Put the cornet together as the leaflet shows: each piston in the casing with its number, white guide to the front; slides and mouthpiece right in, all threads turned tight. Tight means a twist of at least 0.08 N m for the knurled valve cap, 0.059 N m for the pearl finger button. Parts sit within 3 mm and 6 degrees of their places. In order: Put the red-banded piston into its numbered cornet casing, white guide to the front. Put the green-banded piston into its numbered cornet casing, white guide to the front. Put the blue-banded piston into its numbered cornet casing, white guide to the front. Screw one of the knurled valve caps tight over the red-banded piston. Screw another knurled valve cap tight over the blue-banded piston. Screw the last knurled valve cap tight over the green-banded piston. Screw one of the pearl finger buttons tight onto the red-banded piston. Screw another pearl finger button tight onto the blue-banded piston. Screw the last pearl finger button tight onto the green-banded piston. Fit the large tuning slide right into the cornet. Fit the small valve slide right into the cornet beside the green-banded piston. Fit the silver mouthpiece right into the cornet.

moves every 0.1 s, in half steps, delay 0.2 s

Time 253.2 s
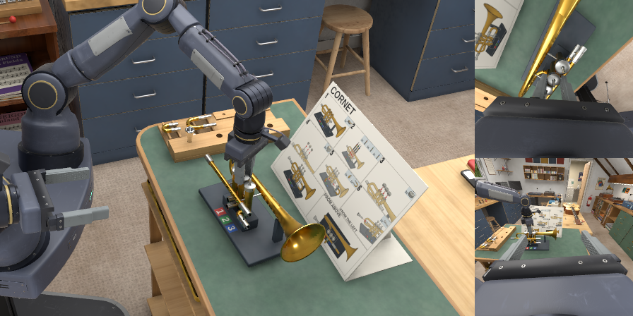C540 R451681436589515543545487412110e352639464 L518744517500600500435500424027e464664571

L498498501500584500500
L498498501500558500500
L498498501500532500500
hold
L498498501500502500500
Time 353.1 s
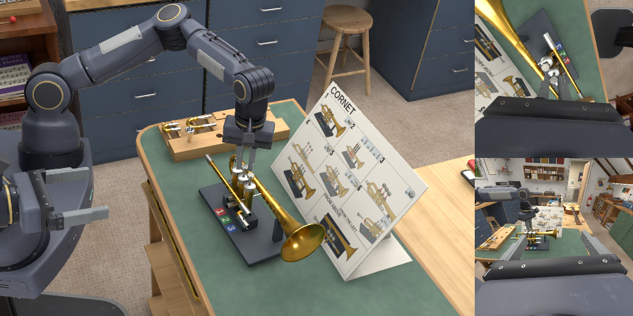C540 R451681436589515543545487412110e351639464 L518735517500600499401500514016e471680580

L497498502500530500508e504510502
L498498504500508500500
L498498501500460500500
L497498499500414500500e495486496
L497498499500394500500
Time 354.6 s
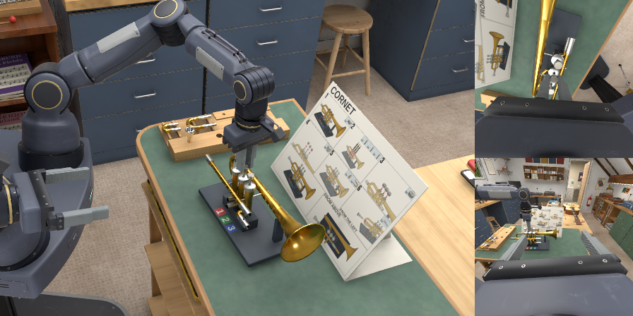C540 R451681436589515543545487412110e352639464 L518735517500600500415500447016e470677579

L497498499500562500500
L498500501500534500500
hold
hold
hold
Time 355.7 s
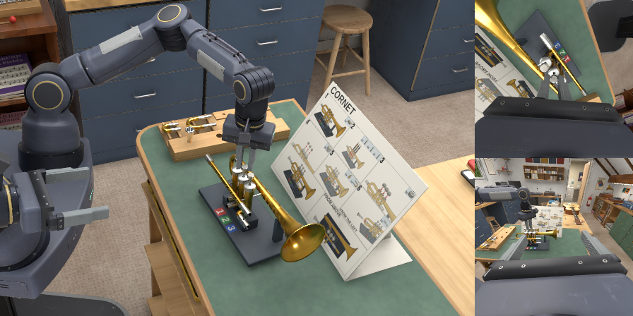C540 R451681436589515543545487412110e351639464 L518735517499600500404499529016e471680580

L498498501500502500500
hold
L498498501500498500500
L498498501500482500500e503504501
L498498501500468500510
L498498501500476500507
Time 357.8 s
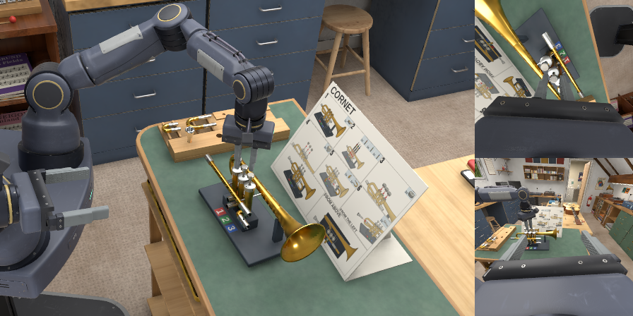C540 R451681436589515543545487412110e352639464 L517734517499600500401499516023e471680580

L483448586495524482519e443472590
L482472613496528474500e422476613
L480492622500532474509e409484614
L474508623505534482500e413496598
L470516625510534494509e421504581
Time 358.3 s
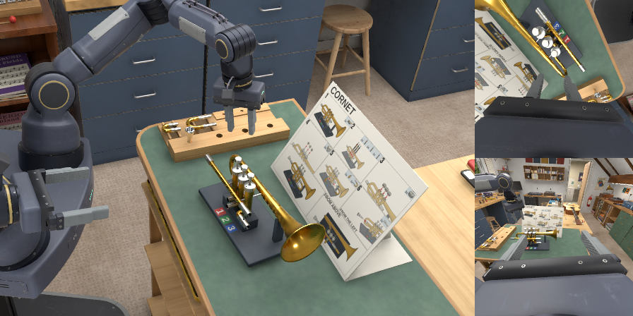C540 R451681437589515543545487412110e352639464 L514721537515599496407516535048e458672597

L469524624512534504500e433514566
L466530623514536510509e440518555
L466538618513536513500e446524549
L466544618510536515504e448528545
L464552615505536518500e456538542
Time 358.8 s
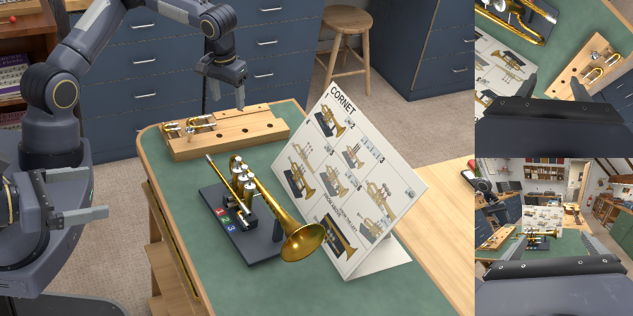C540 R451681437589515543545487412110e352639464 L506727571515599500425512565069e437674618

L463556606501534523500
L463568599495532527500
L463580587491532527500
L467590564489528521500e493562523
L472592539492522514500e496562519
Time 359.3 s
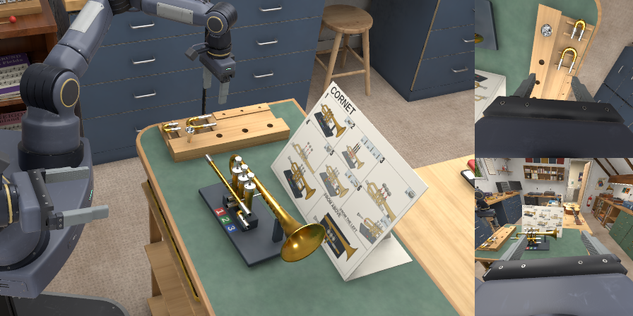C540 R451681437589515543545487412110e352639464 L496744601495600497448500586073e426684629

L481574515497514507500e494544513
L488552500e495528508
L495524496
hold
hold
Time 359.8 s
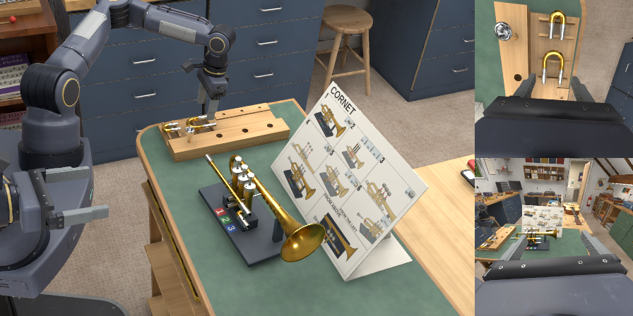C540 R451681437589515543545487412110e352639464 L490764608485599494461500592073e424697633

hold
hold
L500498496
hold
L501498497
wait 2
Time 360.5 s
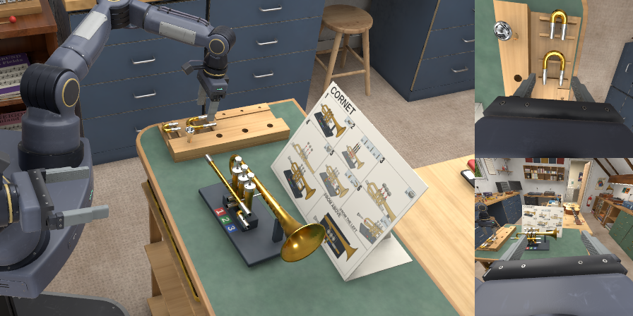C540 R451681437589515543545487412110e351639464 L491764608485599494461500592073e424698633

hold
L496510498
L493522497
L493530497
L494532499
L494528499
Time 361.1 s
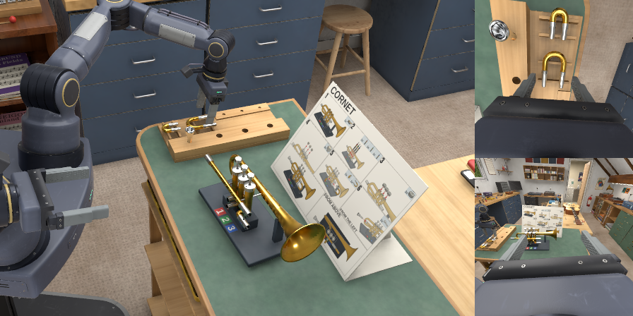C540 R451681437589515543545487412110e351639464 L490767608485599494461500592073e424699633

L495522496
L496514498
L497508499
hold
hold
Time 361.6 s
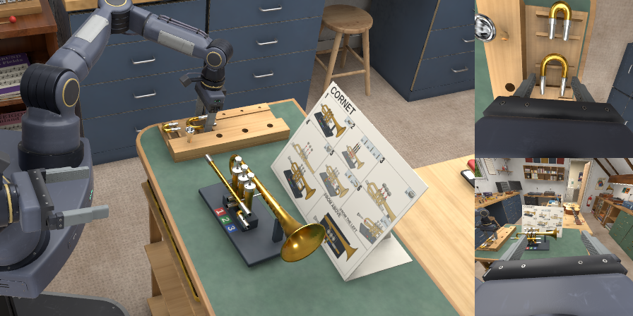C540 R451681437589515543545487412110e351639464 L489774607485599494461500592073e424702634

L499498498500500500473
hold
hold
hold
hold
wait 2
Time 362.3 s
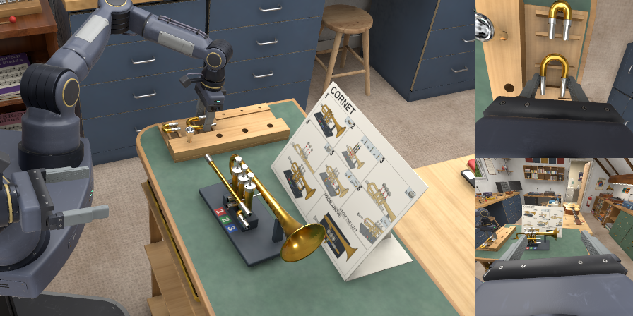C540 R451681437589515543545487412110e351639464 L489774607485599494461500592056e424702634

hold
R507506507500496504495 L500464496499500498500e489488502
R520514520501492509482 L500428493498498494500e484470501
R540524536502484518500 L503406472497494481500e468454501
R558534551502476529465 L509400443495492470500e459452502
R572540561500468538500 L508412412489490467500
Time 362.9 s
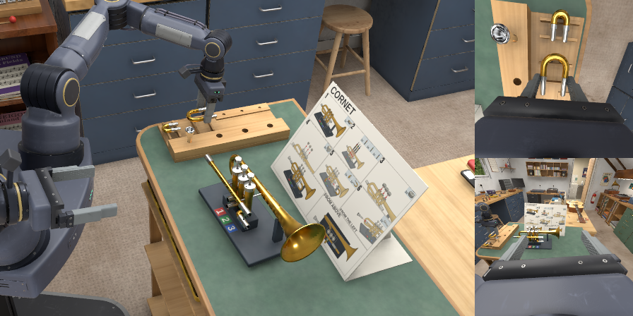C540 R455683440586519547550490414110e353639462 L490764606490599493460502592055e423699634

R580544567500464545465 L511428389482488468500
R584546573500462552500 L508444374477488479500e508492495
R581544572498462553477 L505458369473488491500
R578544571496462554500 L507468368474488488500
R575544573495462555486 L509472364477488479500e535494488
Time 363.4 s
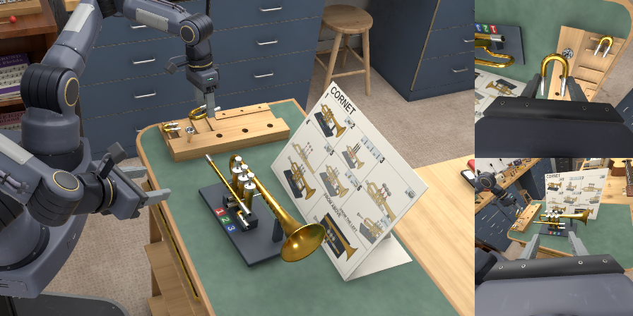C540 R475694459552549570574516434052e373632438 L492743579516597480454526585055e417690634

R569546575492464555500 L508474363478486473500e540494484
R561550575491466553500 L508476367477486474500e547488477
R551558581487468551500 L508478367477488474500e557482471
R539566584486470549500 L506478364478490476500e572476457
R511566578489474538500 L505478376480490480500e576478448
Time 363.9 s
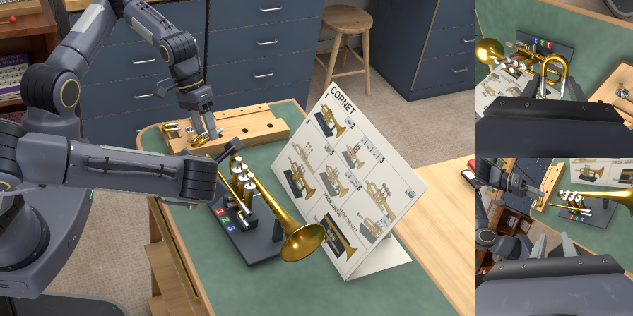C540 R494708480494567574575552459030e420644415 L496736542539585464452552571055e427687629

R487564570490480530500 L503478392482492483500e572484445
R479548549495490515500 L502480421487496487500e555490456
R481532531 L501484450493498493500e537496469
R488516515 L498492475
L499496491499500498500
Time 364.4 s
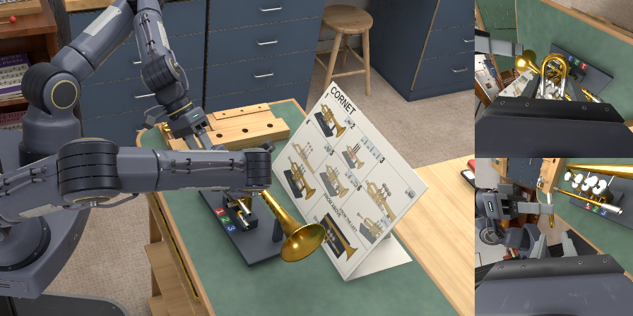C540 R495724498462567564564569466030e451659426 L498731515554572456457568559055e445681617

R498498501500500500500
hold
hold
hold
R498498497 L497500502
R495496496
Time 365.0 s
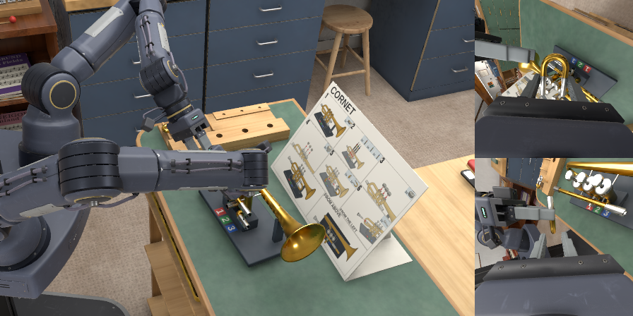C540 R494725499462567564565569466030e451660427 L498731513555571455457569558055e448681615

L497500499
R497498499
hold
hold
hold
hold
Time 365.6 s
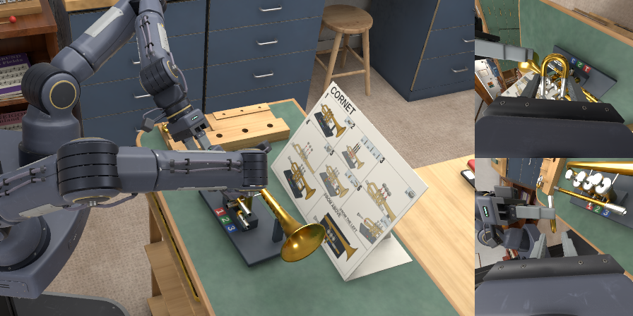C540 R494725499462567564565569466030e451659426 L498731513555571456457569558055e448681615

hold
R494508509
R488518519
R485524526499498498500
R484526527
R486522523
R487516517
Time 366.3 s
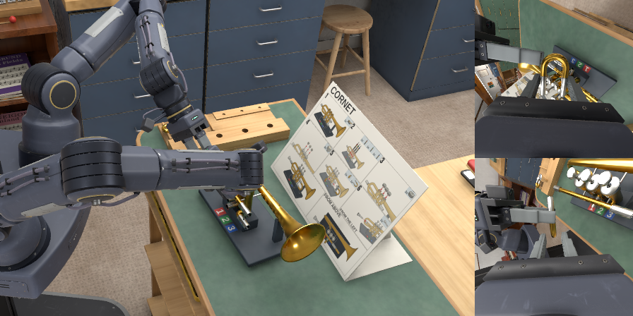C540 R492729503462567564565568467030e452660428 L498731513555571456457569558055e448681615

R491512513
R494506506
R497502502
hold
hold
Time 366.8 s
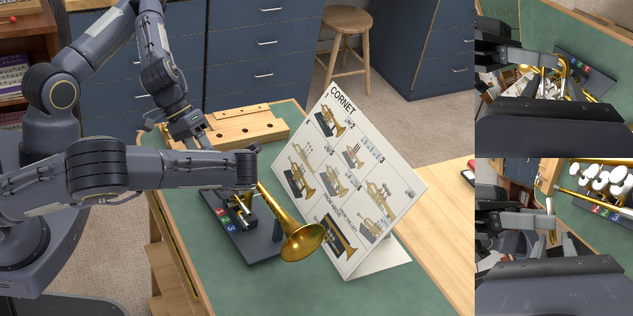C540 R490733507462567564565568467030e453661429 L498731513555571456457569558055e448681615

R497498499500500500470
hold
hold
hold
hold
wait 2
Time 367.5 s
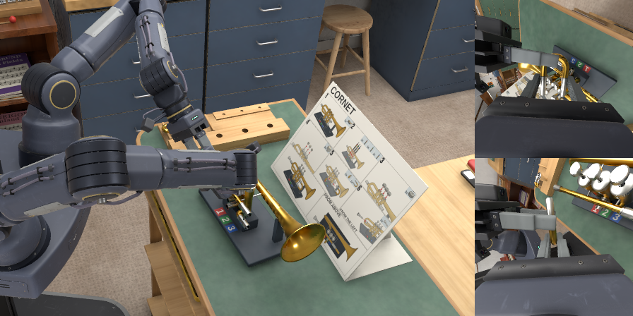C540 R490733507462567564565568467012e453661429 L498731513555571456457569558055e448681615

hold
L497498499500500500516
hold
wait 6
R508490490498496494500 L483480511
R522482482496490486500 L469462526
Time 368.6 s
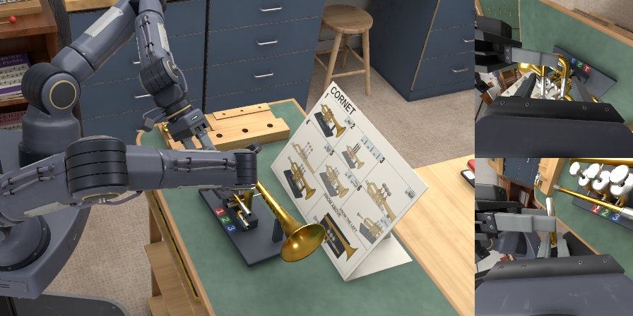C540 R490733507462567564565568467011e453661429 L498731513554571455457569558071e448681615

R541474464493480474500 L469464541
R562474449490468461500 L479476546e447502536
R578480436487458454500 L490488540e461514532
R583490433483452451500 L495498527500500500500e475514520
R587500428479448452500 L497502514
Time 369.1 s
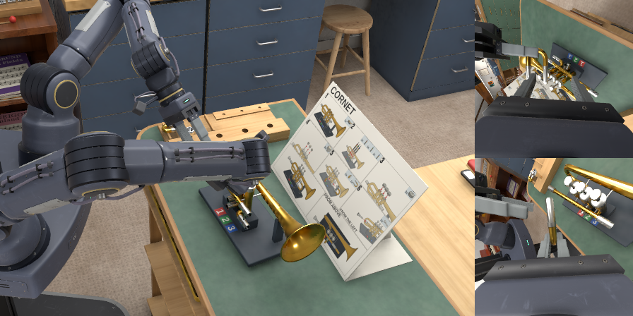C540 R500729500467577555581552475011e453660431 L492724521555571456457569558071e436678621

R586510429478444455500 L498500504
R580528435478446457500
R575546443474446459500
R554572461473448468500
R534596479474450478500
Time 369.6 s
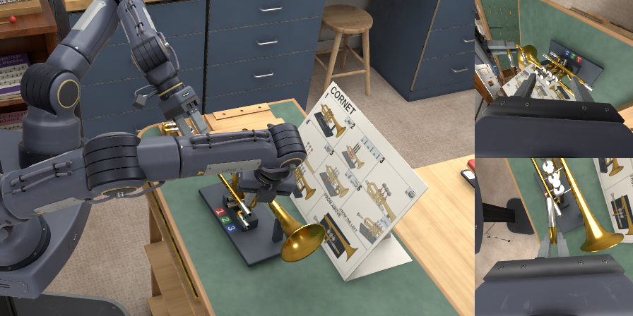C540 R523730482485595527598511516011e459665437 L492724525555571456457569558071e432680624

R511598498484468489500
R496584509
R490564511
R491546508
R495522503
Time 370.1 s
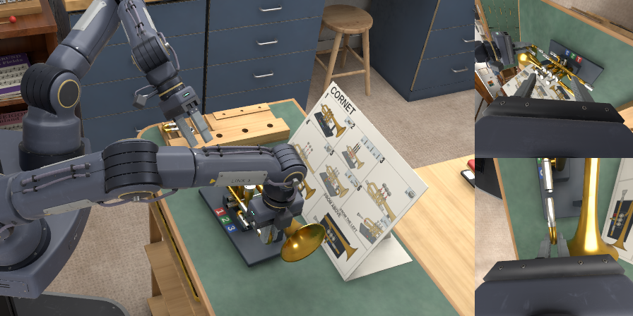C540 R532753478496600507588500547011e465673442 L492724525555571456457569558071e432680624

hold
R497498499
hold
hold
hold
hold
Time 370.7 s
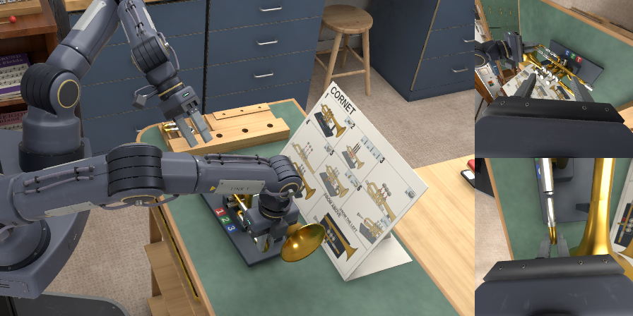C540 R531759479496600508588500547011e466675443 L492724525555571456457569558071e432680624

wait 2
R497498502
R496496505
R494496506
R494498506
R496498505
R496498505
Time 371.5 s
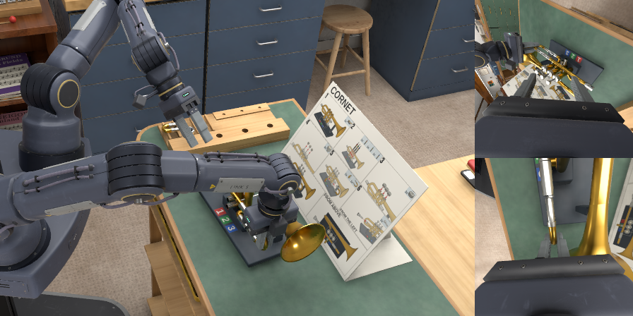C540 R530759480496600508588500547011e466674443 L492724525555571456457569558071e432680624

R495498503
R493498504
hold
hold
hold
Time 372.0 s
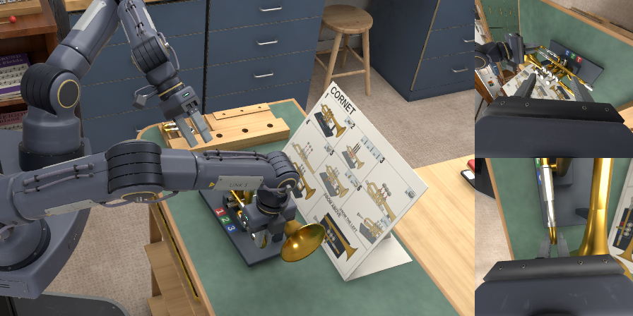C540 R529759482496600508588500547011e466674444 L492724525555571456457569558071e432680624

R496498505
R492498510
R490498514
R490498514
R490498514
R491498513e503502501
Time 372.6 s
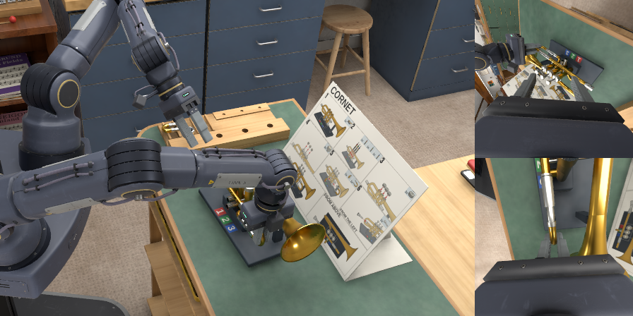C540 R528759483496600508588500547011e465673445 L492724525555571456457569558071e432680624

R491500513e503504501
R491500513
R492498510
R494498506
R497498502
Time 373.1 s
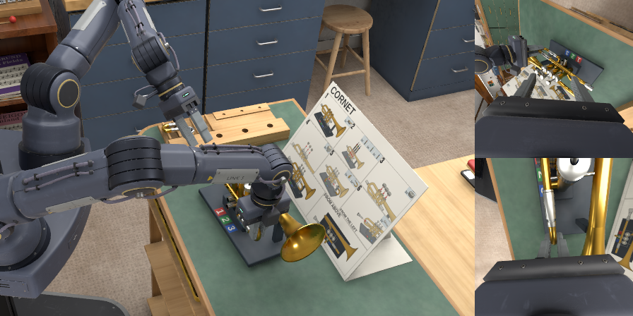C540 R526759487496600508588500547011e465673445 L492725525555571456457569558071e432680624

hold
hold
R497498502500500500514
hold
hold
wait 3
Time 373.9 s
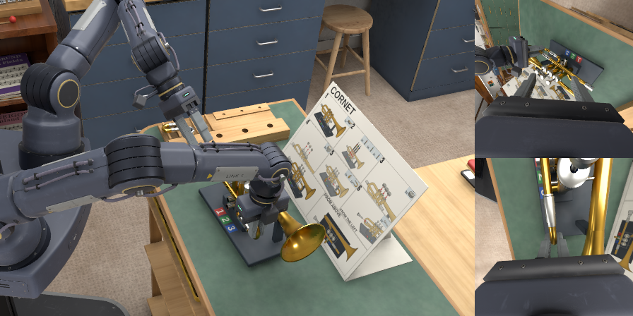C540 R526759488496600507588500547012e465672446 L492724525555571456457569558071e432680624

hold
hold
R498466494 L492504514503500501500
R500432493 L485510533508502502496
R500416493 L472516560515502505500
R500420493 L463520587521504508492e430518535
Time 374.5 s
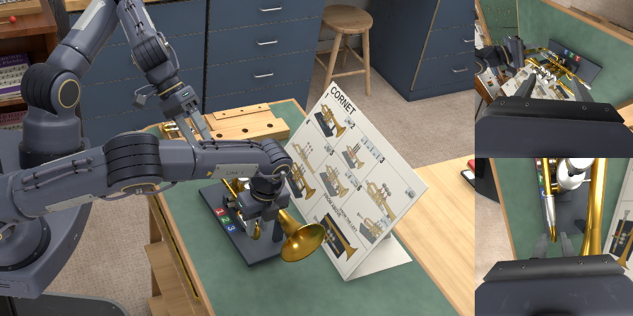C540 R526754488496600507588500547025e465671446 L491725527554572457457568559071e431680625

R500434496 L453524610526506512500e413528538
R497456499 L448526620531508516496e407526533
R497476499 L447528626534510516500e408524523
L448528623535510518500e415518516
L449534625535510518500
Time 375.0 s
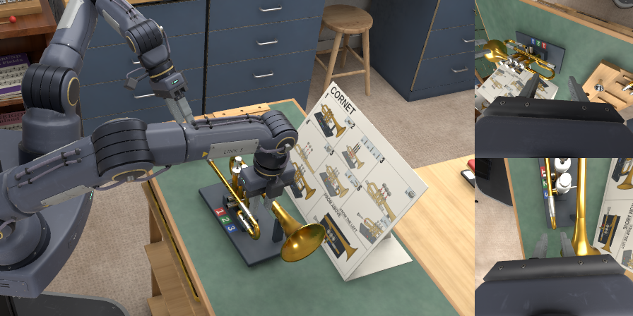C540 R526738487496600507588500547025e461665446 L480732554544585472455548575059e410685633

L451540621533510519495
L454554619533510519500
L462568609531510519500
L478584585528510518500
L492590555522508517500e524518508
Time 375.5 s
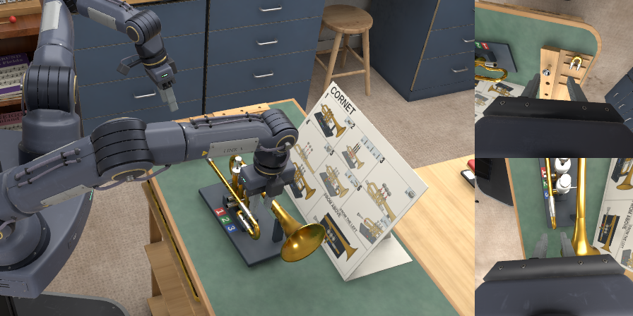C540 R526737487496600507588500547025e461665446 L467744587527596496458515589054e389690635

L501576528
L504552510
L503526501503500501500
hold
L499498498
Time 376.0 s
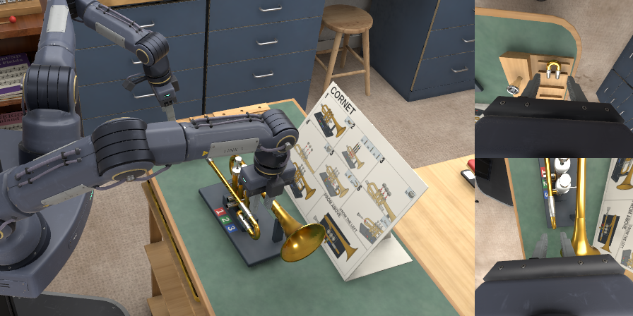C540 R526737487496600507588500547025e461665446 L466763598518598507461501592054e390695637

hold
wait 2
L500510500
L503522501501500497500
L504530500
L504532500e509526506
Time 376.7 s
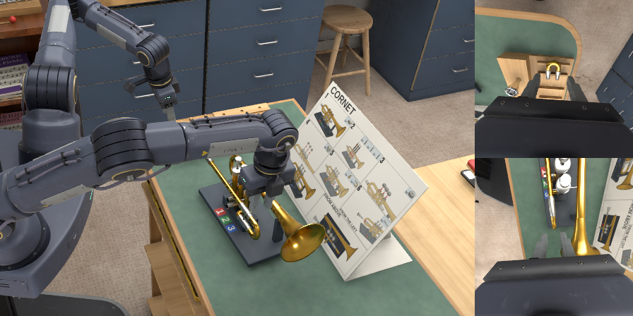C540 R526737487496600507588500547025e461665446 L466764598518598508461500592054e391696637

L503526501e508526505
L503520501
L502514499
L500508500
hold
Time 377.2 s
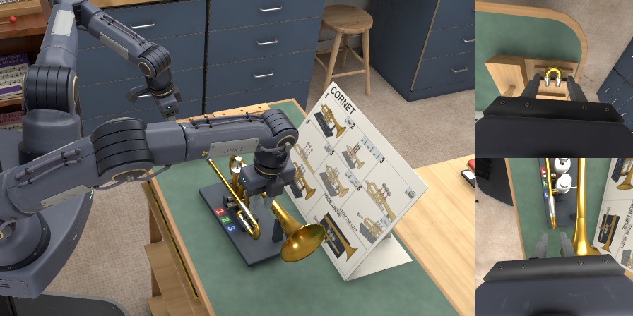C540 R526737487496600507588500547025e461665446 L467772599519598508461500592054e393702638

hold
L499498498501500497473
hold
L499498498500500500500
hold
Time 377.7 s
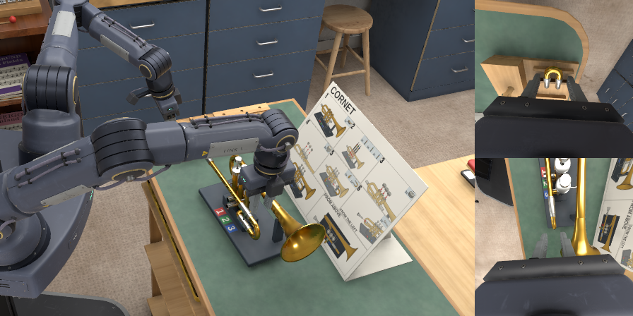C540 R526737487496600507588500547025e461665446 L468774599519598508461500592054e393702638

hold
L496498498
hold
hold
hold
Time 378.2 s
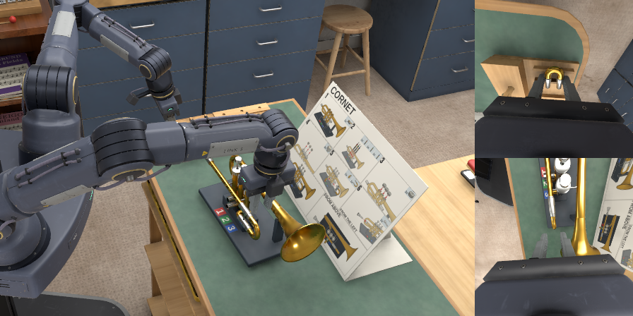C540 R526737487496600507588500547025e461665446 L468774599519598508461500592037e393702638

R488492507502484496500 L499466498498502501500
R476484518504466491500 L498430494493506504500e490462495
R466476524505448482500 L500410474483516506500e494470494
R462470529507436474500 L505402452470526509500e510484496
R462468529505430471500 L508412431458532519500e543502501
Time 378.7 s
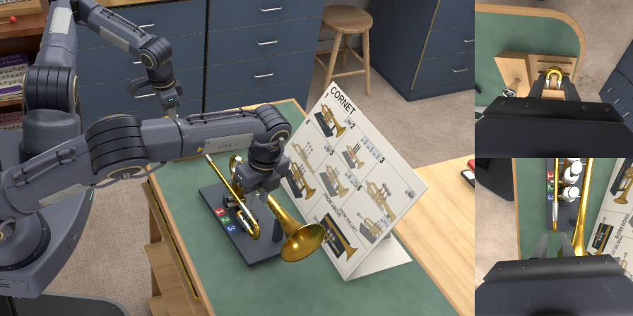C540 R523735490499600509579495561025e459662445 L468764598518598503465503593037e392698637

R462468529502428470500 L509426414450534529500e576520504
R464470530501428471500 L514436399444536528500
R465470527497430473500e473484472 L518442389442536520500
R462470526495430477500e481490477 L518448382439536515500
R460470527492426479500e487492482 L519450377435536513500
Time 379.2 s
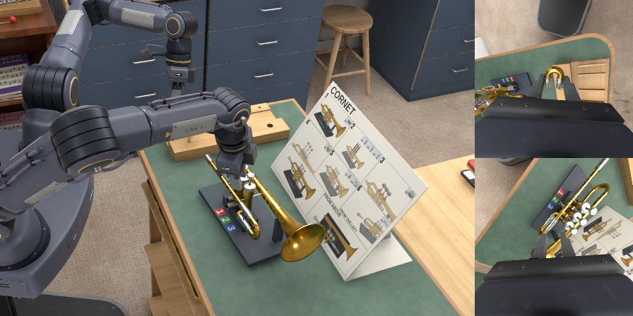C540 R513727499517597518520479596025e448653436 L471743576493591459490540591037e405700638

R459472526489426483500 L521452376434532508500
R459472526487428487500 L522454377435528506500
R458470524486426485500 L520456386441524504500
R459472526488426484500 L519460403450516503500
R459472526488428484500 L512468433466508502500e548554460
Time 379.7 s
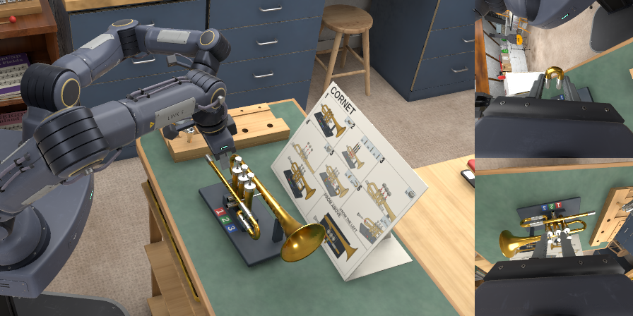C540 R503719506520595522450490586025e444650432 L478730543467551421508585552037e431720632

R459472526488426484500 L507478458479504501500e529532475
R459472526488424484500 L502488480490502499500e515514486
R458474527487426482505e509506499
R457474529488428484500
R457474529486426485500
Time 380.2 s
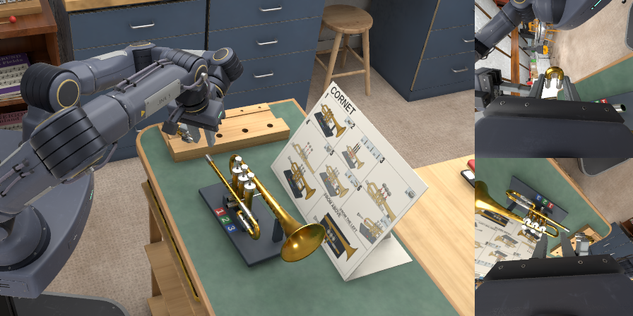C540 R493712513518595525406510533025e443650431 L481724530461531414510595530037e443732623

R457474529486426485500
R455476531488426484500
R453478534488428481500
R452484537488428481500e517510520
R462506538490432480500e527518521
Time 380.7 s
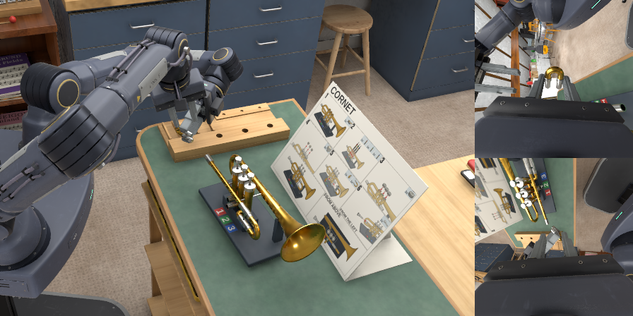C540 R481705522516596525411524463030e445651433 L481724531461532414510595530037e443732623

R476528537494442483500
R489540528495464489500
R498540515
R500524504
R499506498
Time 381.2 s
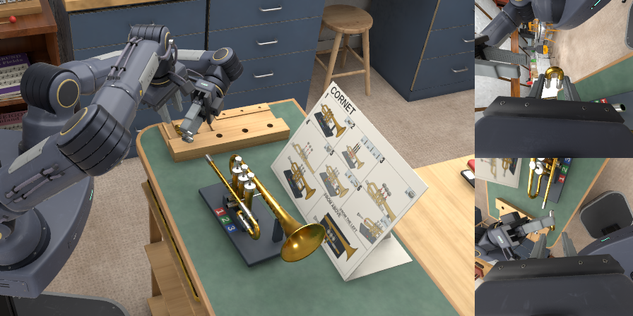C540 R474711531517595525444531423030e451655439 L481724531461532414510595530037e443732623

hold
hold
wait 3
R499512503
R503526508
R505534511503502501500
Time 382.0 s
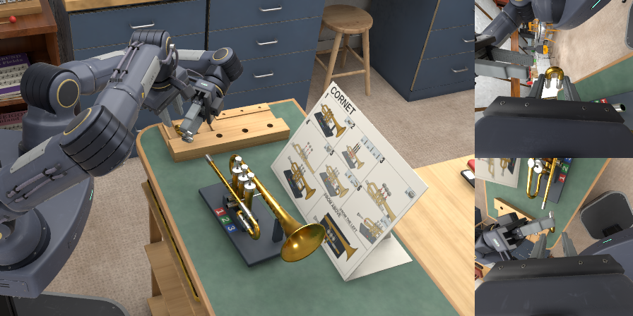C540 R475713532517595526443531424030e452655439 L481724531461532414510595530037e443732623

R505536511
R505530508
R503526505
R501518502
R500512500
